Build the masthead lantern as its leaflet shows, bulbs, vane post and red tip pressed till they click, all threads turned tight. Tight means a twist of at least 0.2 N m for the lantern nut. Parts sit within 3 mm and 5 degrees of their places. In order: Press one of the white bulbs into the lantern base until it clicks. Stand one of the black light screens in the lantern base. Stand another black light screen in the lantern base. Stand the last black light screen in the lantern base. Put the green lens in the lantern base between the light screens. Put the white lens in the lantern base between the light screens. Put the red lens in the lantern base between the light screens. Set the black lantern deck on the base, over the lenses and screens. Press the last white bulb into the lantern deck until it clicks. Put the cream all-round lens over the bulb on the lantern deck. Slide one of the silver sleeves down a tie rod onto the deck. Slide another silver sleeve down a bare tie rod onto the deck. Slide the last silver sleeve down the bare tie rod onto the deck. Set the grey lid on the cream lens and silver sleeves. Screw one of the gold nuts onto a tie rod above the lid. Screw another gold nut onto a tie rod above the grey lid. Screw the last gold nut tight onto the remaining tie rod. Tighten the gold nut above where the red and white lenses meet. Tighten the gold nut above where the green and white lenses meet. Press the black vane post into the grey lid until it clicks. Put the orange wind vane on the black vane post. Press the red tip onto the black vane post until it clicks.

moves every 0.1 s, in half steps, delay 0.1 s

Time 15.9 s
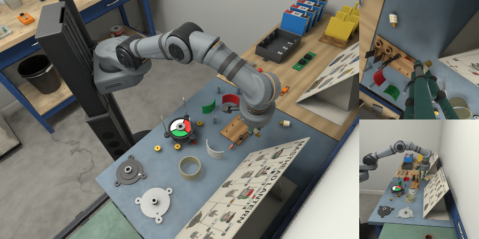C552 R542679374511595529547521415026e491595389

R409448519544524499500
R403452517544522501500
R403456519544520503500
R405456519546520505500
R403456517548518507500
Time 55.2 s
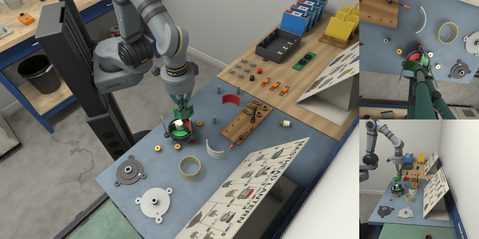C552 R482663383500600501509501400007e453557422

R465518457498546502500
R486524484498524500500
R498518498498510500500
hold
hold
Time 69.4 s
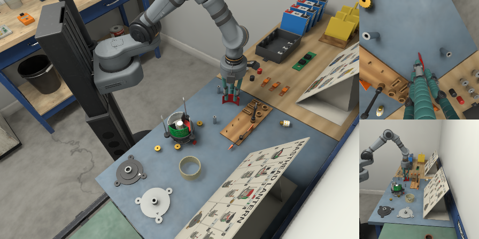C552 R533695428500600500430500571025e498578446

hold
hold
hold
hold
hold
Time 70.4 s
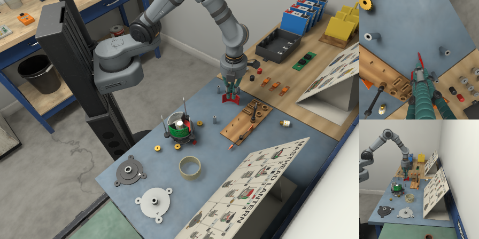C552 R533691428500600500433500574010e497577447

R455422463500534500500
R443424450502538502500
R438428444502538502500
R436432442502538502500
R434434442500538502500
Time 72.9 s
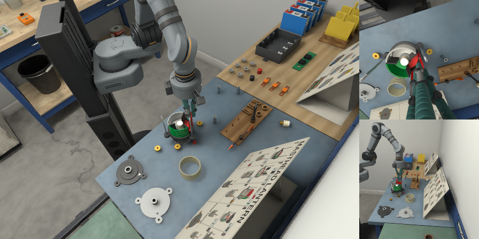C552 R488676391499600501532500595010e468564431

R494520498
R496514500
R498514500
R500508500
hold
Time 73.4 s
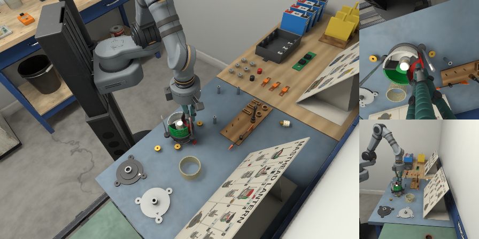C552 R487681391499600500532500595010e469566428

hold
R500504500500500500513
hold
hold
hold
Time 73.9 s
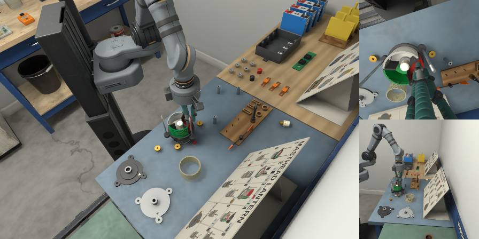C552 R487682391499600500532500595018e469566428

hold
hold
R502490500
R502474500
R500454500
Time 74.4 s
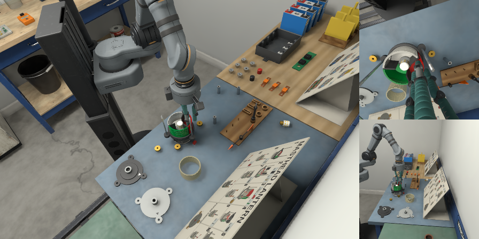C552 R488680391499600500532500595023e469566428

R498436500
R496422498500500500517
R490410492
R471414481
R447432464
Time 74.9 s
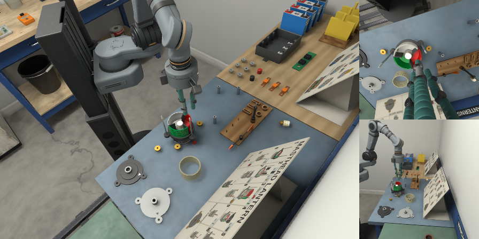C552 R486660389500600499533501595032e464560436

R427460450
R418490442
R414514444500502500500
R414528446
R416532446
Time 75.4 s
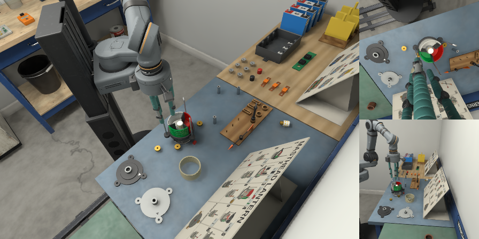C552 R465655376500600500533500594040e456558431

R418534444
R418536444
R418538446
R421542448
R425550450498502500500
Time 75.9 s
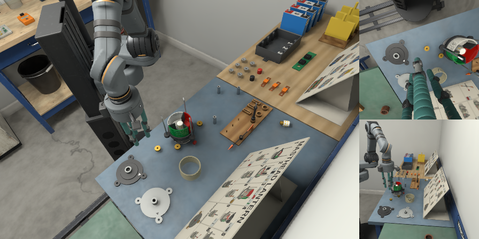C552 R443665362500600500533500594040e448562415

R431562456
R439574462
R455580469498502502500
R469584479
R484574490
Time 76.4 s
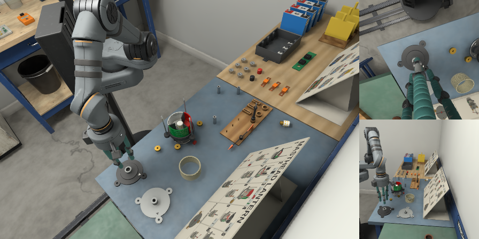C552 R427684352500600500535499594040e438571396

R494550496
R500524500
R502508500
R502502500500500500500
hold
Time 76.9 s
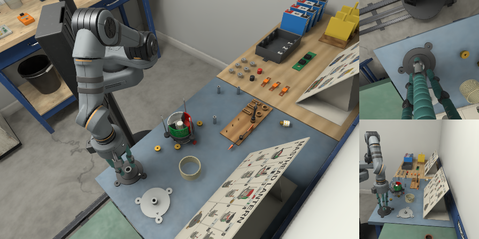C552 R425693351500600500535500594040e435577390

hold
R504514500
R506528500
R504530500502500500500
R500524500
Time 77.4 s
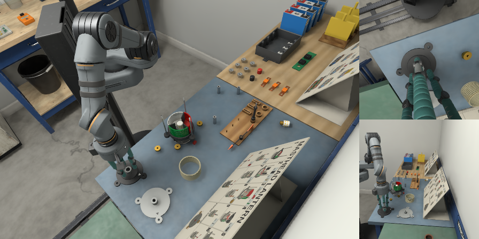C552 R426697351500600500535500594040e436579389

R500514500
R500504500
hold
R500498500500500502479
R500500500
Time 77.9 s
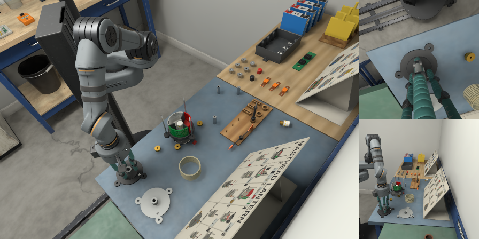C552 R426700351500600501535499594040e435581387

hold
hold
hold
hold
R500500500498500500493
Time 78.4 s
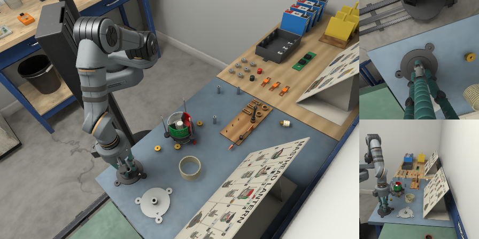C552 R426700351499600501535499594025e436581387

hold
hold
hold
R500476500500502500500
R500448500500504500500
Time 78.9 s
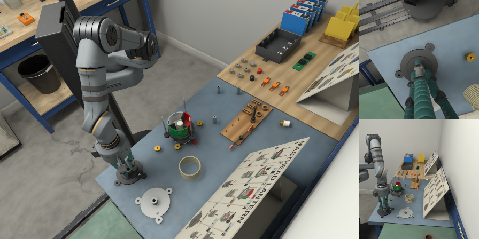C552 R426699351499600501535500594025e436581387

R500420500500508498500
R502402502500512498500
R508394506502514500500
R520396515502514500500
R535406525502514500500
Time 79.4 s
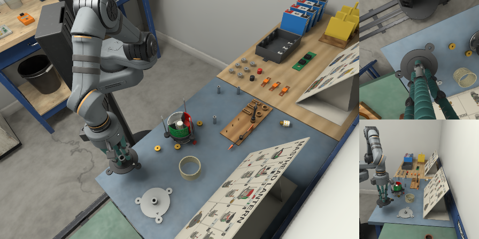C552 R427675352500600500544500590025e438569398

R551416537502514500500
R565430548500514500500
R572444554500512500500
R580456560502512500500
R582466562502514500500
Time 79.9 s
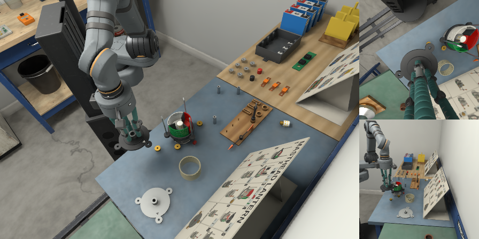C552 R443656363499600499555501584025e447561416

R584472562502514498500
R584472562502512498500
R582474562502512500500
R582478562502514500500
R578496558502514498500
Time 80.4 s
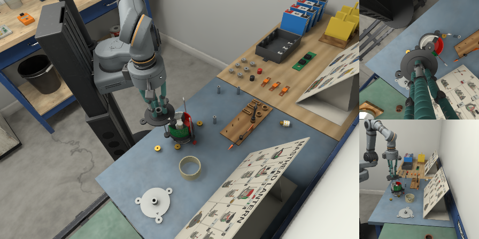C552 R466648380499600500565501576025e455558434

R567516550500512498500
R541530531500508498500
R516530512500504498500
R502520502
hold
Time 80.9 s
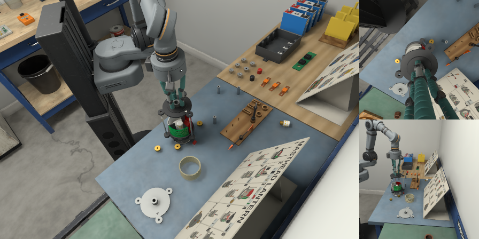C552 R478653389500600500571500571025e459558440

hold
hold
R498508498500500502500
R496516498502500502500
R498516500
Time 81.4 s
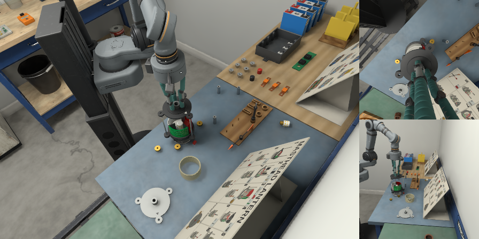C552 R478655388499600500571501570025e459558439

R498512500
R500508500
R500502500
hold
hold
R500514500
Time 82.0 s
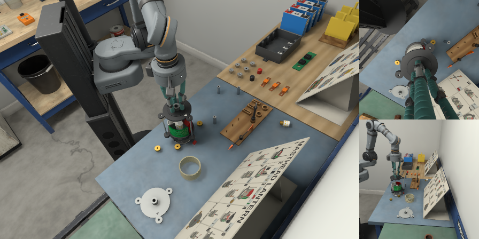C552 R477657388499600501571500570025e460559438

R500532500
R500542500
R498546500
R498546500
R498544500
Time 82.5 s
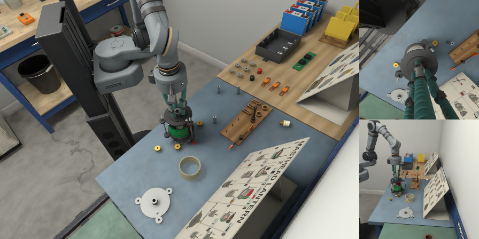C552 R477666388499600501571500571025e461560434

R498534500
R498520500
R500508500
hold
hold
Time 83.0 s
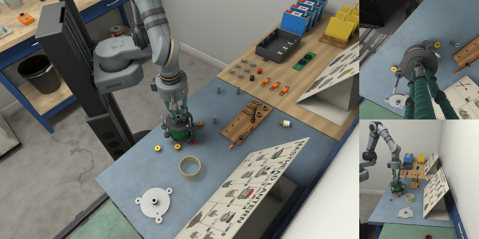C552 R477673388499600501571500571025e463562430

R498502500500502500511
hold
hold
hold
hold
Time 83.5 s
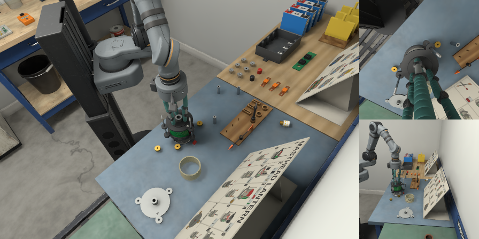C552 R477674388499600501571500570036e463562430

hold
R502492500
R502478500
R500456500
R498436500
R500426500
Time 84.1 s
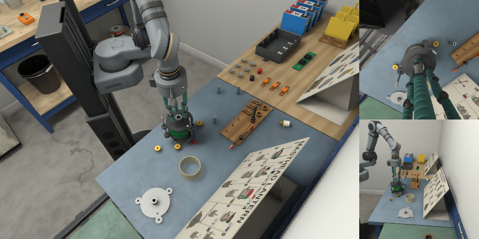C552 R477667388499600501571500570036e462561433

R500428500
R500440500
R502460500
R500480500
hold
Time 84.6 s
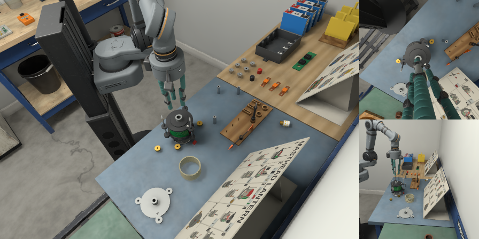C552 R477651388499600501571500570036e459558440

R500500500500498500500
hold
hold
B502501497
B507504486
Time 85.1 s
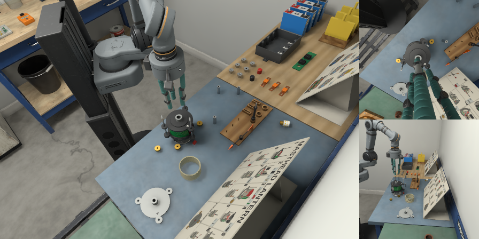C552 R477651388499600501571500570036e458558440

B515509472
B523514457
B529519446
B533523436
B535527430
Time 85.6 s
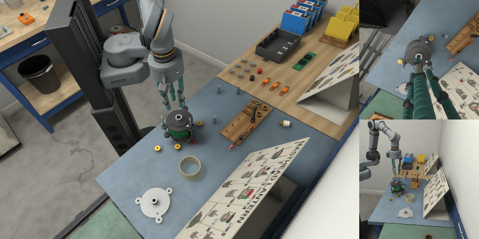C552 R476651387499600501580500559036e464558440

B534530428
B532531429
B529531433
B524529440
B519525450
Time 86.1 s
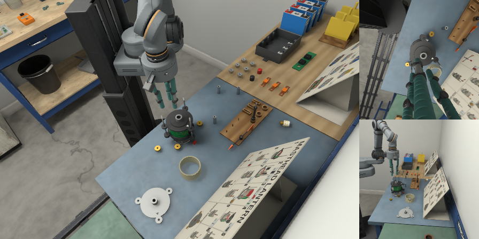C552 R471651388500600501593500536036e474558442

B513519463
B507512477
hold
hold
hold
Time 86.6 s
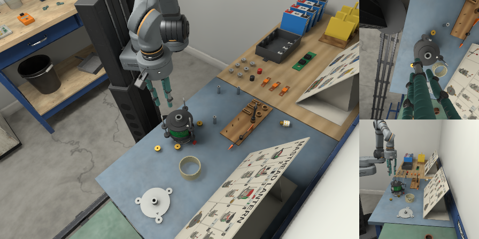C552 R468651391500600501596500527036e477558445

hold
hold
R520480501500482498507
R542464501502464496500
R568480502504452496500
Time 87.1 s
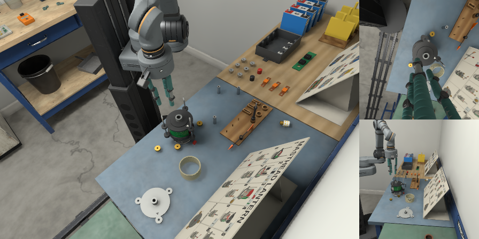C552 R471648390500600501593499536040e477558445

R590510501504446496500
R602528501502442494500
R602532501502442492500
R600530501500444492500
R600530501500444490500
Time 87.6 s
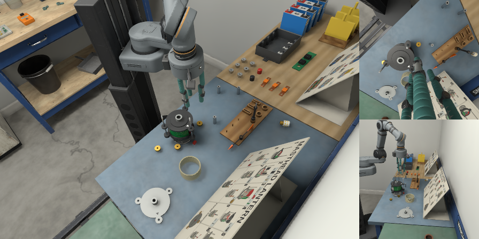C552 R495652390503600506563494577043e484559442

R600530503500444490500
R600530501500444490500
R600530501498444490500
R600532501498444488500
R600530501498444488500
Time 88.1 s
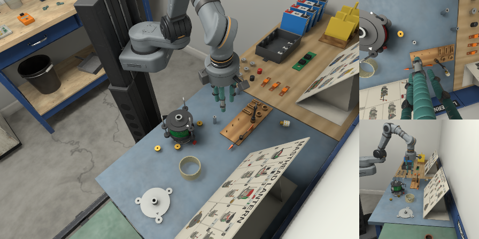C552 R522660390507599509514490598043e495564434

R600530499498442488500
R600530499496444486500
R600530501496444486500
R598530501496444486500
R600532499496444486500
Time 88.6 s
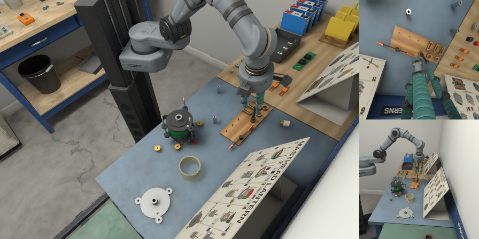C552 R549668390510599513460492591043e508574426

R600532499494444486500
R598532499494444484500
R596536499494446484500
R590546497494446484500
R572560498494448484500
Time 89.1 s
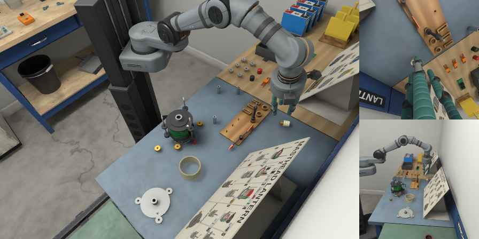C552 R576677390514598516419502559043e523590419

R550568497494454484500
R528556497496466488500
R510536494496480492500
R502516494498492494500
hold
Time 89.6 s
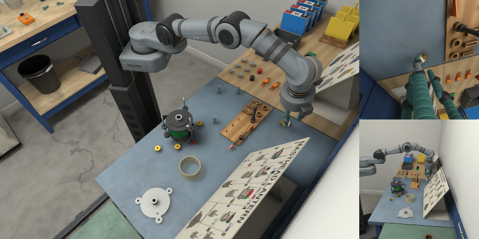C552 R585691390517597518405511529043e530605415

hold
R500500498
hold
R502508498
R506520498500500502500
R508530500
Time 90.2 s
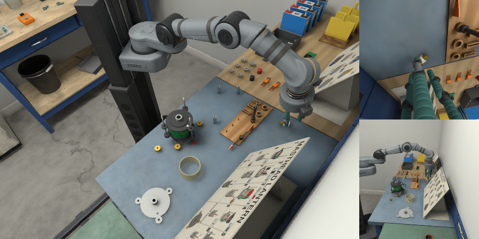C552 R585692390518597518405513529043e530606414

R508534502
R506528504
R504522504
R502514502
hold
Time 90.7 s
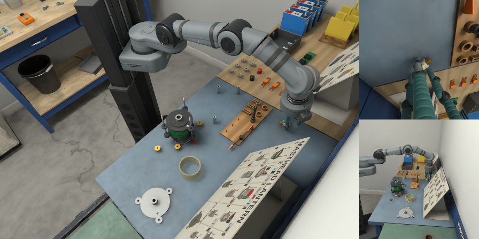C552 R587699390517597518405511529043e532612414

R500502502
hold
R500500500500500500460
R500500500500500500460
R500500500500500500460
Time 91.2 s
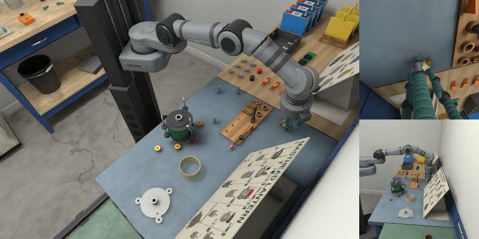C552 R587700390517597518405512529043e532612414

R500500500500500500461
hold
hold
hold
hold
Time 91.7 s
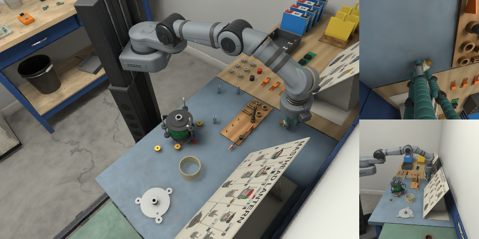C552 R587700390517597518405512529028e532612414

hold
hold
hold
hold
hold
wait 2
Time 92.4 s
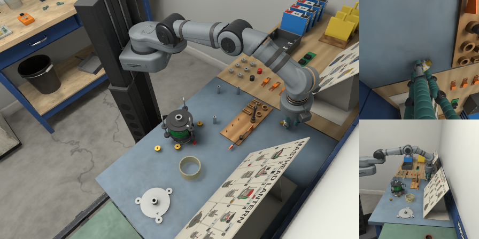C552 R587700390517597518405512529026e532612414

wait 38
R502478498498502496500
R500452498494502490500
R490424498489504482500
R478408497487506474500
R458408497485506472500e433382550
